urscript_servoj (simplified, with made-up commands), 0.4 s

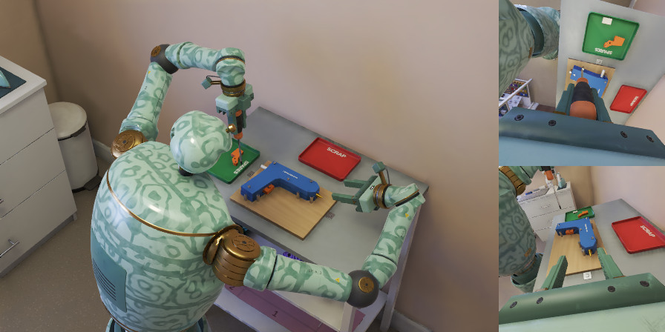R joints 84 46 -53 80 -79 105 -105, 569 -166 123, -25 88 -40, 96 27 -1, 56. L joints 133 39 -73 115 -102 127 -37, 418 127 243, 0 -14 -99, 97 24 -4, 29. Torso joints 149. Base. Camera -444 -1042 1514, 44 56 -70, 79 -61 0
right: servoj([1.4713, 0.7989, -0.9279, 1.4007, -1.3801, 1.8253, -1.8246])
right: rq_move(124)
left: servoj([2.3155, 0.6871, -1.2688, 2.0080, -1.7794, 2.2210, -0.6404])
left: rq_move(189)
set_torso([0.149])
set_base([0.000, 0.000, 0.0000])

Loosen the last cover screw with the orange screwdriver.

right: rq_move(123)
left: servoj([2.3686, 0.4933, -1.3509, 1.9756, -1.7501, 2.1583, -1.3953])
left: rq_move(255)
set_base([0.000, 0.000, 0.0001])
